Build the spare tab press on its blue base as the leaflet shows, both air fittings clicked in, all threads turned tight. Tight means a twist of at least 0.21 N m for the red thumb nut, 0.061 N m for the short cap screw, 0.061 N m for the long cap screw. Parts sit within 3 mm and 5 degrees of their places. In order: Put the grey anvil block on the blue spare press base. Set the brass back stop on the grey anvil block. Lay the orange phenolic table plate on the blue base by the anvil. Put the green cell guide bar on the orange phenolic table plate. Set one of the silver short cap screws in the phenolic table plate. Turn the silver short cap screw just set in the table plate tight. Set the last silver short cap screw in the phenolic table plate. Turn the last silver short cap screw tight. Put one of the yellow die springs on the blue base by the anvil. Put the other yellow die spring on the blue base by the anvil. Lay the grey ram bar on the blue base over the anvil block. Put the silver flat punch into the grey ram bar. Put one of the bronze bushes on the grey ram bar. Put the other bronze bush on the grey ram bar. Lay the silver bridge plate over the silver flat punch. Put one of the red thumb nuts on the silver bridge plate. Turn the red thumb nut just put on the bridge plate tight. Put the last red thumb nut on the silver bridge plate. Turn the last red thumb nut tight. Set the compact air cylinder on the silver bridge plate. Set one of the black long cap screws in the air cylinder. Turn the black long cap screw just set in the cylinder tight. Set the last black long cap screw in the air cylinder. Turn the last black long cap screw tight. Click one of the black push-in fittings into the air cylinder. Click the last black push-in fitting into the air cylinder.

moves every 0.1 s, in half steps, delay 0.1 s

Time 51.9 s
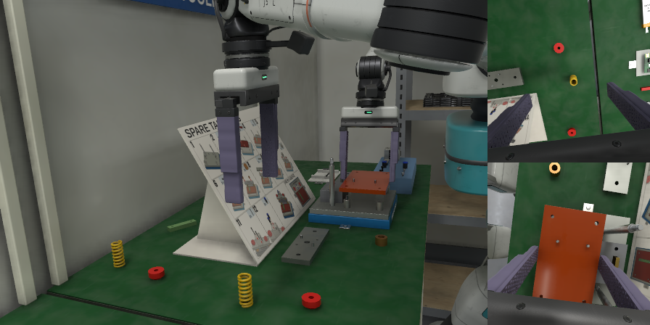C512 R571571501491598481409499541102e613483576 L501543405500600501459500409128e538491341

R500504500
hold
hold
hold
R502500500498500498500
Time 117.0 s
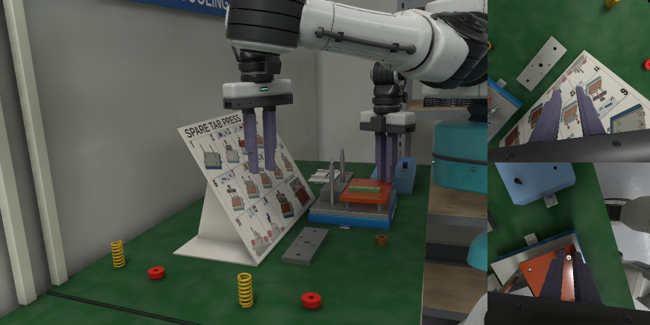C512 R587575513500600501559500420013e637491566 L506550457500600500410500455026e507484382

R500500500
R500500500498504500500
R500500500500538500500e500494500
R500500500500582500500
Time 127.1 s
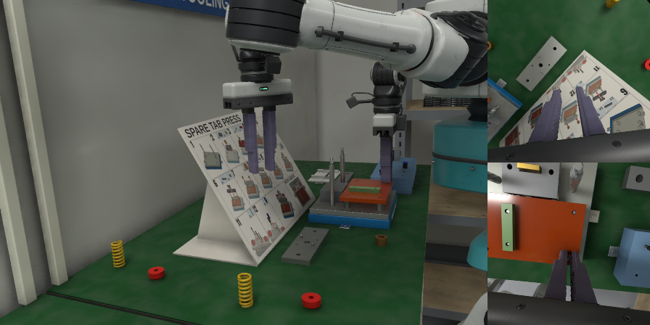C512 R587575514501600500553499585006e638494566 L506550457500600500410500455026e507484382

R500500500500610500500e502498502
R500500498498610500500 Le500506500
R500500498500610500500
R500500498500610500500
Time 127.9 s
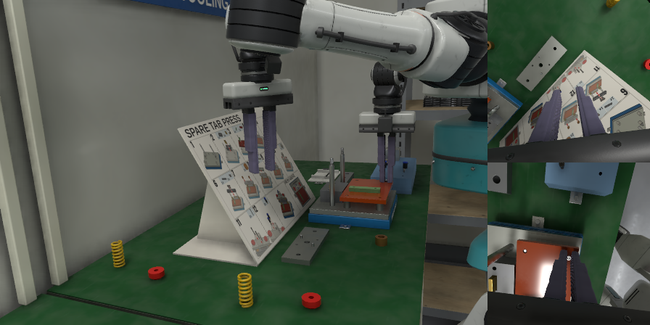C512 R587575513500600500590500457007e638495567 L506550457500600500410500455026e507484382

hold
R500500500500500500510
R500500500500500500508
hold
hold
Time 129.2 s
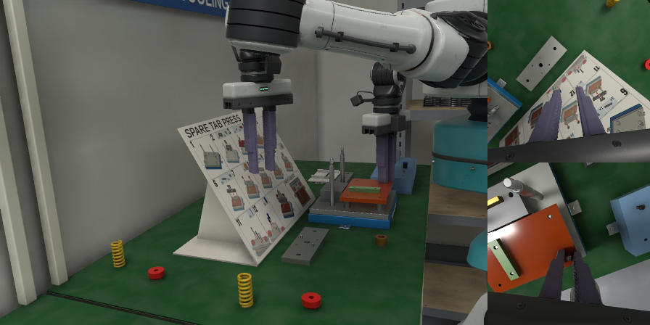C512 R587575513501600499576500565015e638494567 L506550457500600500410500455026e507484382

R500500500500388502500
R500500500500388500500e498492498
R500500500500388500500
R500500500500388500500
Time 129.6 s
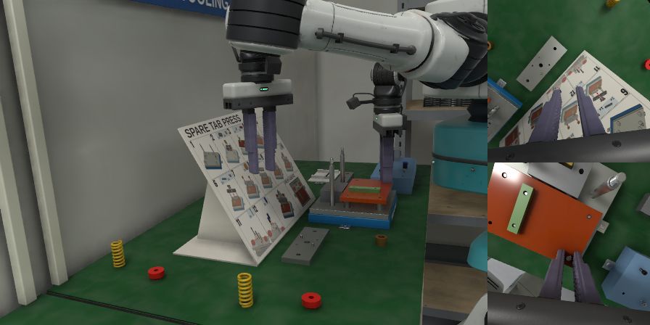C512 R587575514500600500502500600015e638493566 L506550457500600500410500455026e507485382

R500500500500388500500
R500500500500388500500
R500500500500406500500e498492498
R500500500500448500500
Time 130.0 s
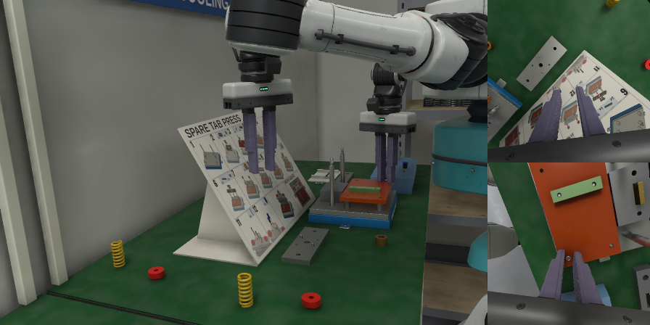C512 R587575513500600500427500569015e638493566 L506550457500600500410500455026e507485382

hold
hold
R500500500500502500485
hold
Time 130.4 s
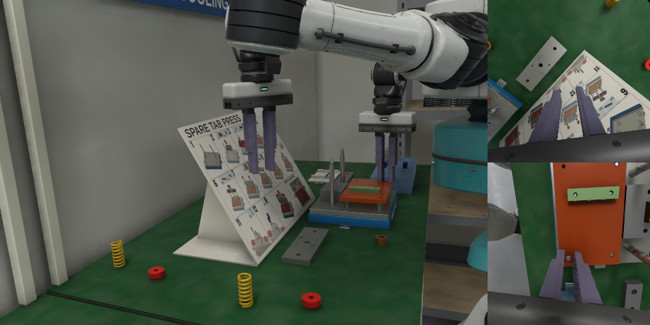C512 R587575513500600500418500558015e638492566 L506550457500600500410500455026e507485382

hold
hold
hold
hold
R500500500500502500500
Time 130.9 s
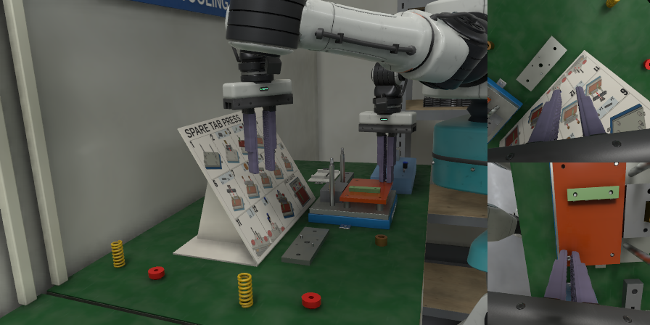C512 R587575513500600500419500558007e638492566 L506550457500600500410500455026e507485382

R500500500500536500500
R500500500500580500500
R500500500498602500500
R500500502500608500500
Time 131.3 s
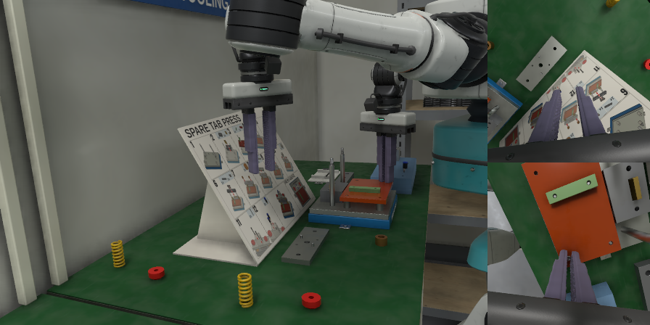C512 R587575513500600500447500585007e638492566 L506550457500600500410500455026e507485382

R500500500500610500500e500498500
R498500500500608500500
R500500500500608500500
R500500500500608500500
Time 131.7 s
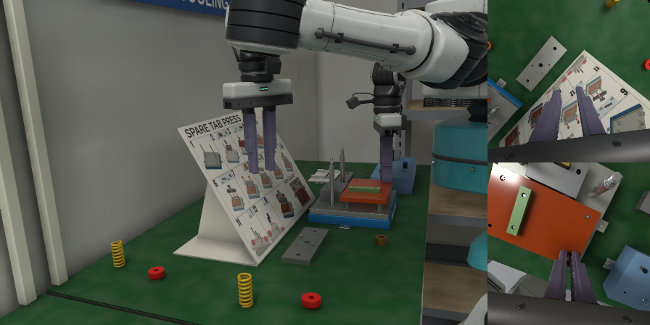C512 R587575514500600500525500597007e638493567 L506550457500600500410500455026e507485382

R500500500500608500500
R500500500500608500500
R500500500500610500500e500498500
R500500500500606500500
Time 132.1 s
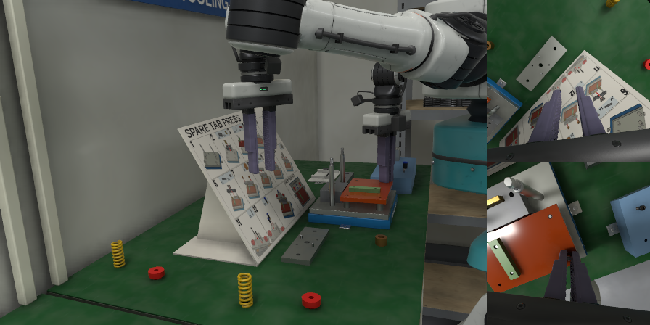C512 R587575514500600500588500548007e639495567 L506550457500600500410500455026e507485382

R500500498500572500500
R500500498500530500500
hold
hold
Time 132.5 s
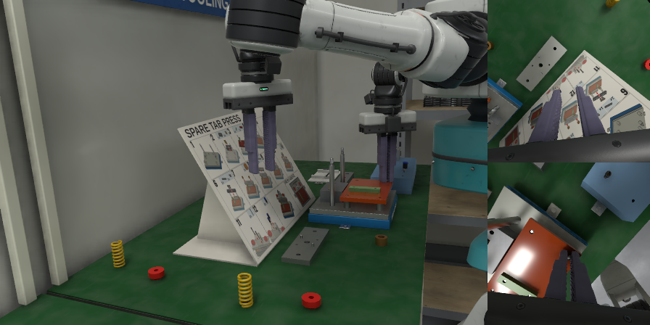C512 R587575514500600500600500507006e639495567 L506550457500600500410500455026e507484382

R498500500500498500511
hold
R498500500500500500500
R500500500
hold
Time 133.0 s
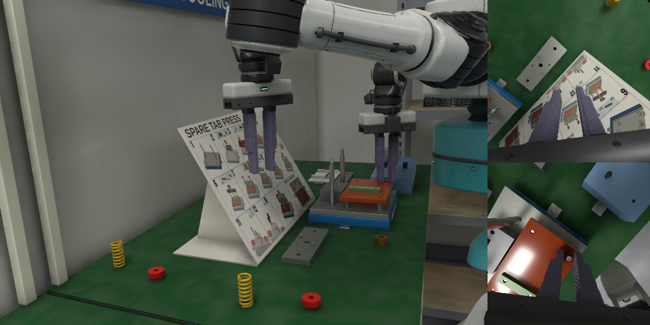C512 R587575514500600500600500507017e638495567 L506550457500600500410500455026e507484382

R500492500
R500482500
R500476500
R500476500
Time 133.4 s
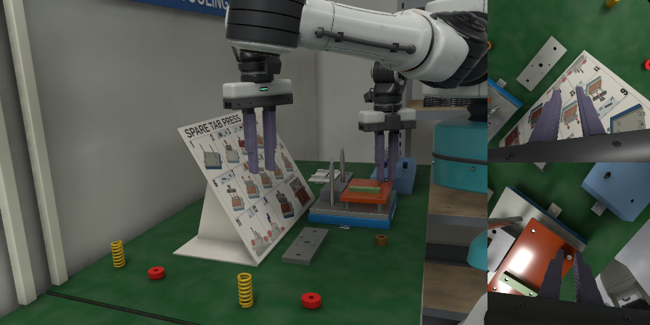C512 R587573514500600500600500507017e638494567 L506550457500600500410500455026e507484382

R502484500
hold
R500500500
hold
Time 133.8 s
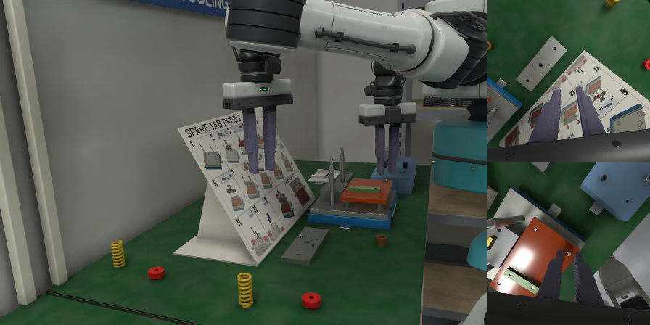C512 R587570514500600500600500507017e639492567 L506550457500600500410500455026e507484382

R500500500500500500506
R505500507500492500500
R512500517500480500500
R522502534500464500500
R532502549500448500500
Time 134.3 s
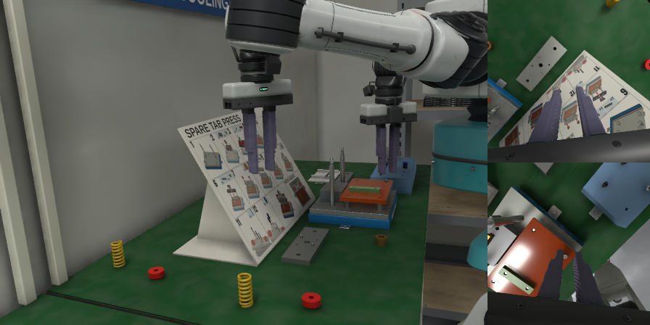C512 R589570516500600500598500518017e641492568 L506550457500600500410500455026e507484382

R539502558500438500500
R542502561500434500500
R542504563500432500500e578496509
R542504563500432500500
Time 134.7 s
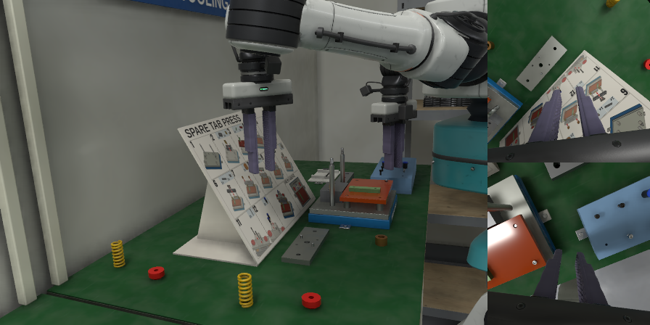C512 R597571529500600499580501560023e656493571 L506550457500600500410500455026e507484382

R542504563502432500500
R542504563502432500500
R542504561502432498500
R539504558500436498500
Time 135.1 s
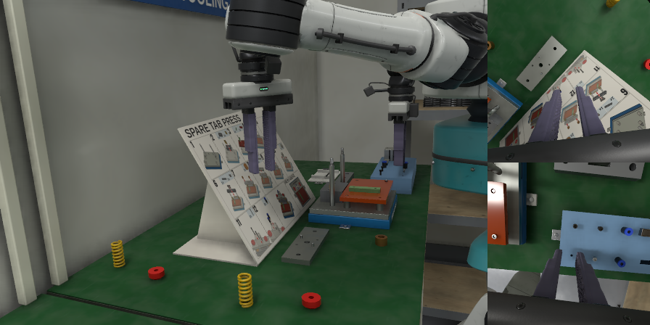C512 R606571543499600500540501592023e673493572 L506550457500600500410500455026e507485382

R530504545500450500500
R520504530500468500500
R510502515502484500500
hold
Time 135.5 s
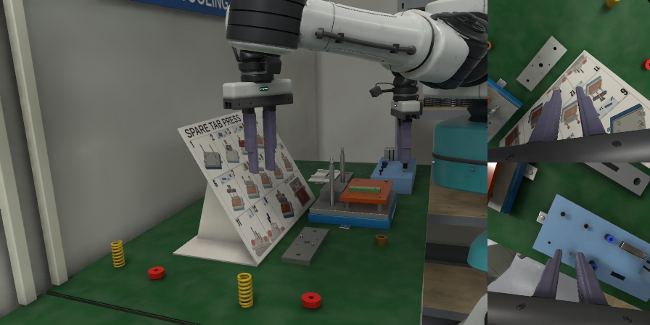C512 R612572552500600499509501600023e684494570 L506550457500600500410500455026e507485382

hold
R502508500500500498500
R502518502
R502526502e496504500
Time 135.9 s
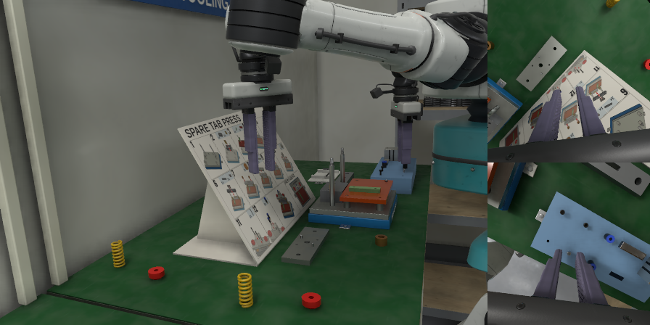C512 R612573552501600500507500600023e684494570 L506550457500600500410500455026e507485382

R502528502e496504500
R500522500
R500516500
R500508500
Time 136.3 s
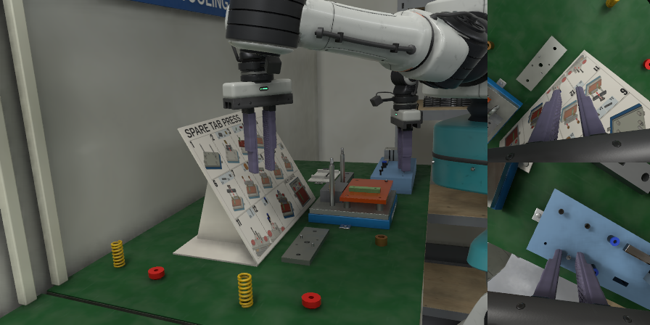C512 R613579552501600500507500600023e683495570 L506550457500600500410500455026e507484382

R500502500
hold
hold
R500500500500500500476
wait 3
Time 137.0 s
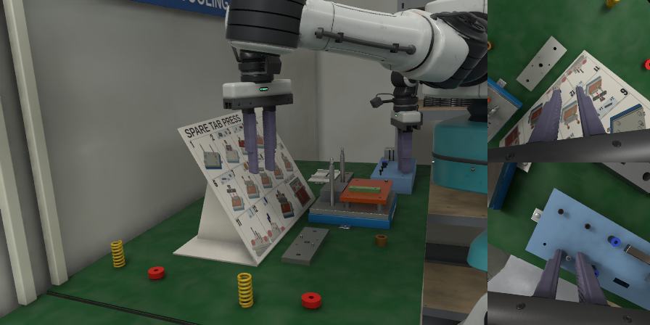C512 R613579552501600500507500600015e683496570 L506550457500600500410500455026e507484382

hold
hold
R500494500
R500482500
R498468498500496500500
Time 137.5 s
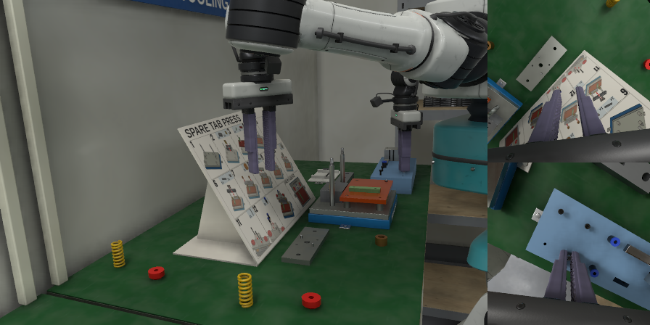C512 R613578552501600500507500600007e683496570 L506550457500600500410500455026e507484382

R495454493500490500500
R490456481500476500500
R482470468500458500500
R475482459500446500500
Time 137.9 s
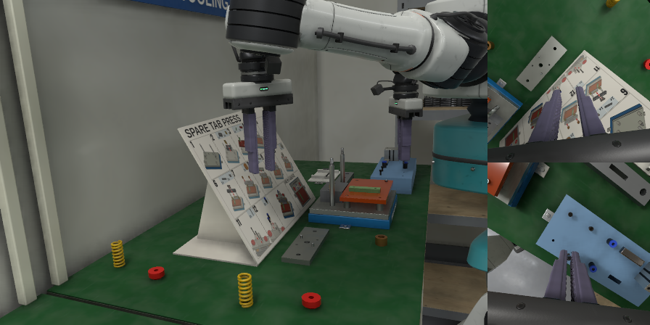C512 R611570549500600500494500600007e683493570 L506550457500600500410500455026e507484382

R472490451500438500500e450486506
R472496449498434500500
R470496449498434500500
R470496449498434500500
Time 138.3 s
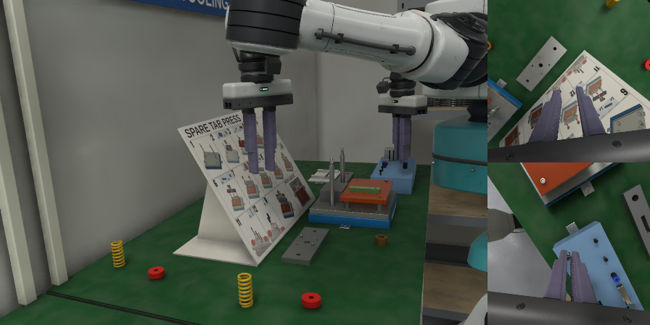C512 R605568539500600500449500586007e673490572 L506550457500600500410500455026e507485382

R471496447500434500500
R471496447500434500500
R470496449498434502500
R470496449498434502500e442492491
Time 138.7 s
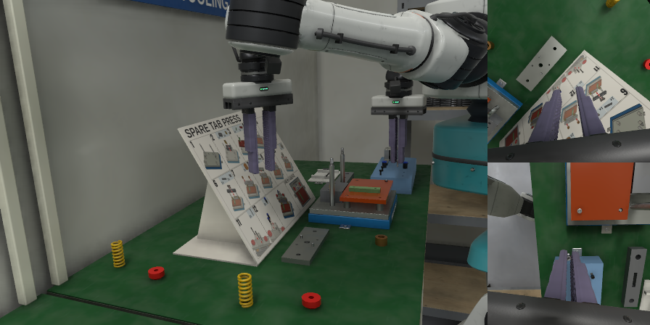C512 R598567527500600500413500550007e660490571 L506550457500600500410500455026e507485382

R471496447500434500500
R470496449500434500500
R470496449498434500500
R470496449498434500500
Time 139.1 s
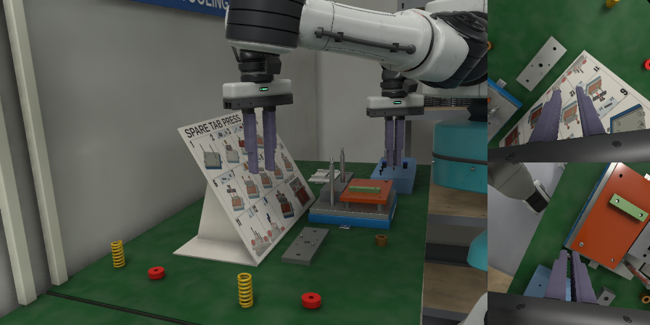C512 R592566516500600500400500501007e646489569 L506550457500600500410500455026e507484382

R472498449500432502500
R470498449500432502500
R470496449500434502500
R470496449500434500500
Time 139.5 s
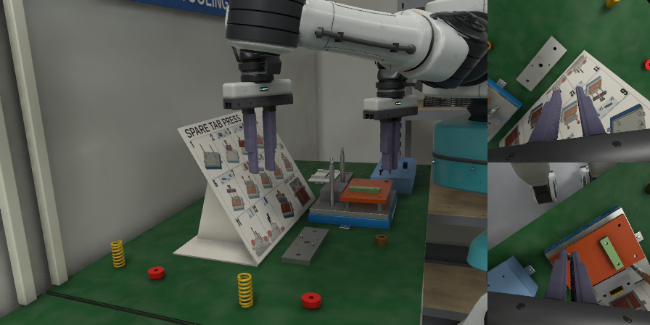C512 R585565504500600500412500452007e633489564 L506550457500600500410500455026e507484382

R471498447500434500500e448498470
R470498447498434500500e450496466
R470498449500434500500
R472502451500434502500
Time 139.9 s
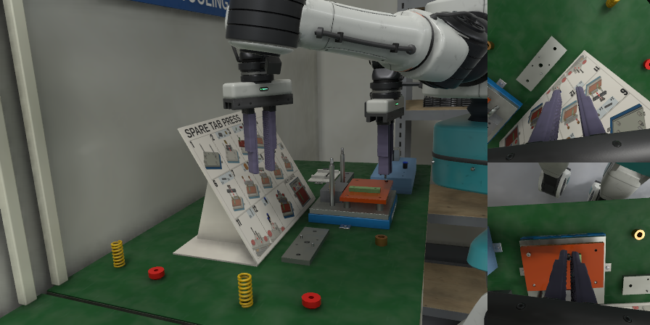C512 R579565493500600500447500415007e621489557 L506550457500600500410500455026e507484382

R472506451500438502500
R477510460498448500500
R485512472500464500500
R492510485500480502500
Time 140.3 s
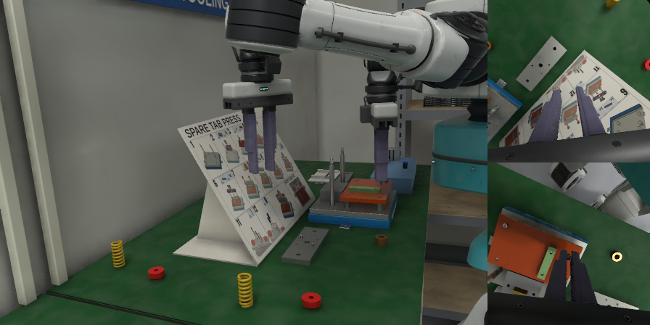C512 R574566484500600500487500401007e612491549 L506550457500600500410500455026e507484382

R495504495500492502500
hold
R500500500
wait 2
R500504502
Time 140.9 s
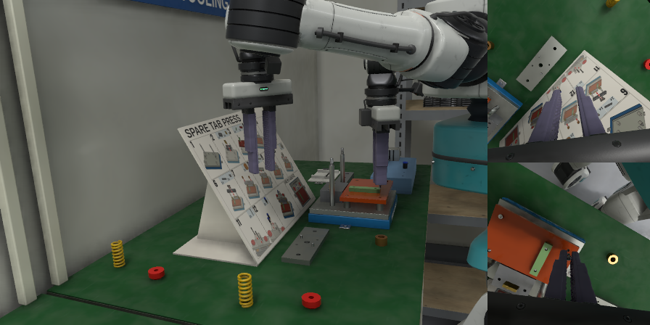C512 R573567482499600500493500400007e610491547 L506550457500600500410500455026e507484382

R500510502
R500516500
R500518500
R500514500
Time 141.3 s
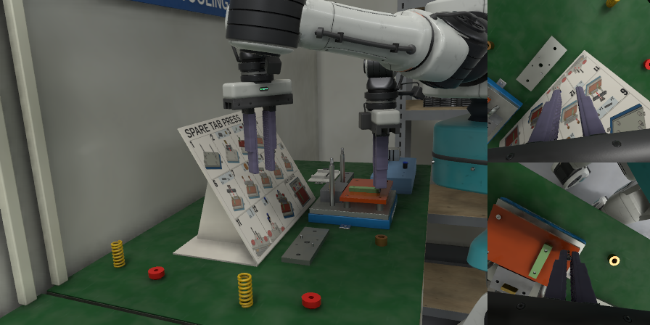C512 R573570482499600500493500400007e610492547 L506550457500600500410500455026e507484382

R500506500
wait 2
R500502502
R500504502498500498500
R500508500
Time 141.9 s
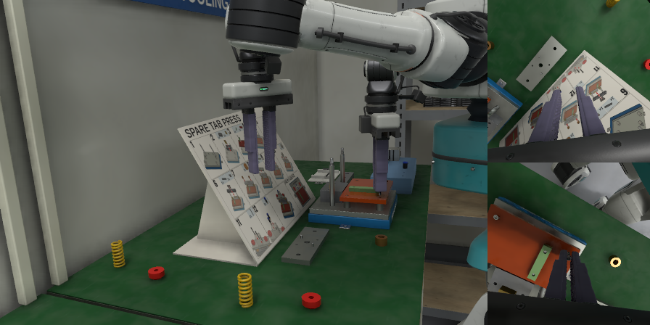C512 R573571482499600500493500400007e610494547 L506550457500600500410500455026e507484382

R500510500
R500510500
R500510500
R500510500
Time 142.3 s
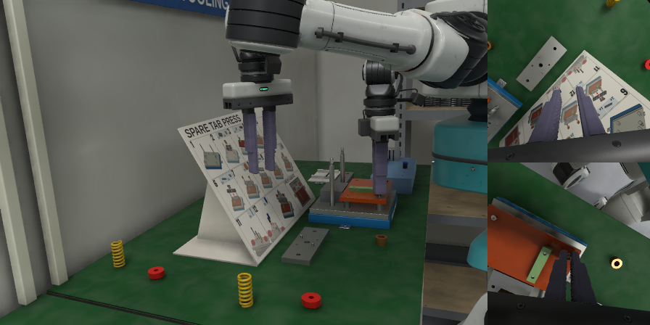C512 R573573483500600499493499400007e610495548 L506550457500600500410500455026e507484382

R500510500
R500508500
hold
hold
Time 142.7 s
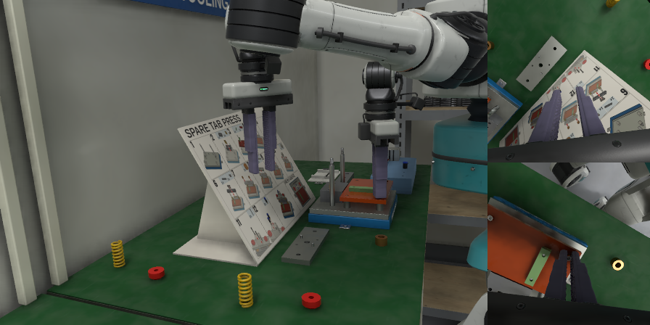C512 R573575483500600499493499400007e610496548 L506550457500600500410500455026e507484382

R500502500500544500500
R500502500500588500500
R500502500500606500500
R500502500500608498500
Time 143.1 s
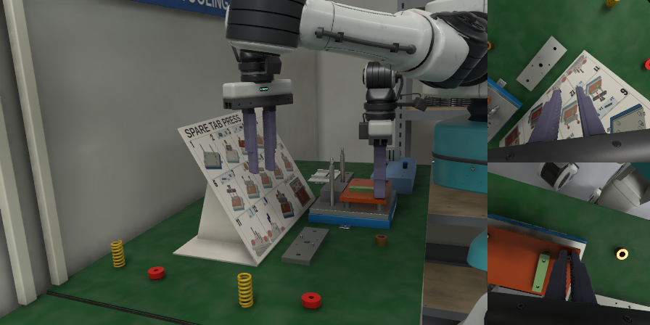C512 R573575483500600499462499408007e610496548 L506550457500600500410500455026e507484382

R500502500500608498500
R500502500500608498500
R500502500500608500500
R500502500500608500500
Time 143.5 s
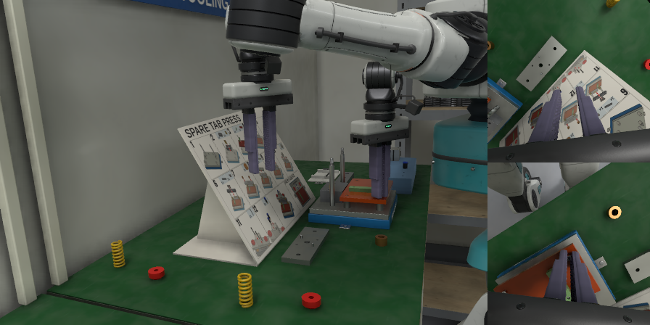C512 R573575483500600499407500464007e610497548 L506550457500600500410500455026e507484382

R500504500500608500500
R500504500500608500500
R500504500500608498500
R500504500500608498500
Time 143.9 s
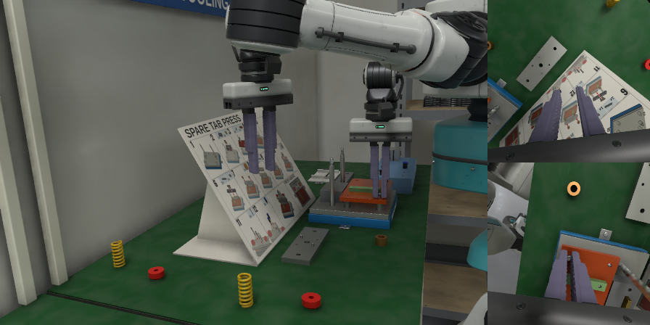C512 R573575483500600499410500543007e610498548 L506550457500600500410500455026e507484382

R500504500500608500500
R500504500500608500500
R500504500500608500500e498502496
R500504500500608500500
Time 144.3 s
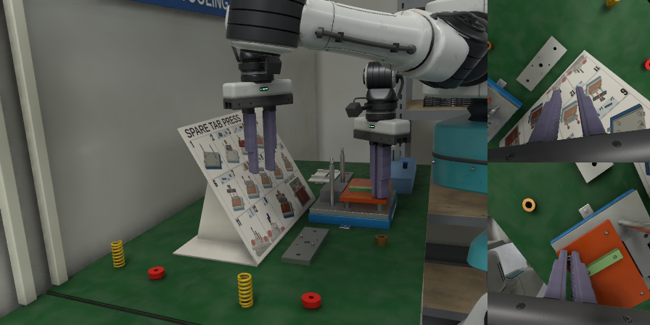C512 R573575483500600499468501595007e610499548 L506550457500600500410500455026e507484382

R498504500500608498500
R498504500500608498500
R498504500500608500500
R498504500500608500500
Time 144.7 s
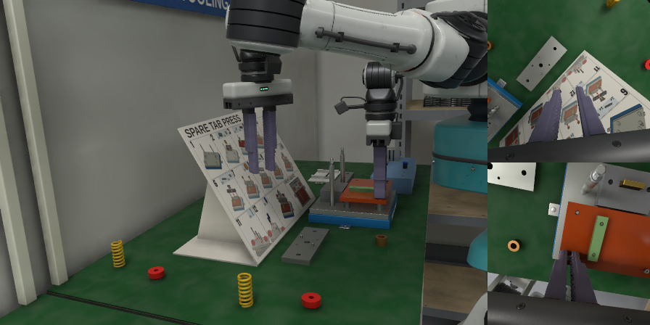C512 R573575482500600499547500588007e610500548 L506550457500600500410500455026e507484382

R500504500502608500500
R500504502502608500500
R500504502500608500500
R500504502500600500500
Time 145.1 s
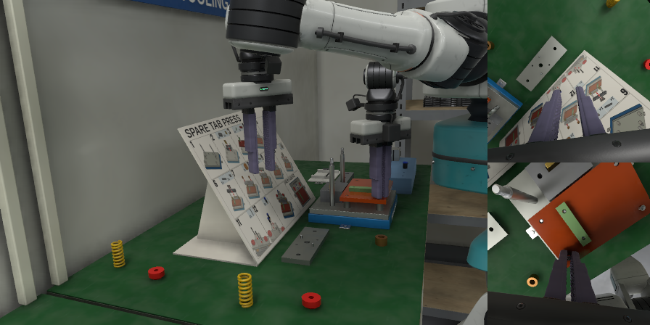C512 R573575482500600500596500527007e610501548 L506550457500600500410500455026e507484382

R500504502500564500500
hold
hold
hold
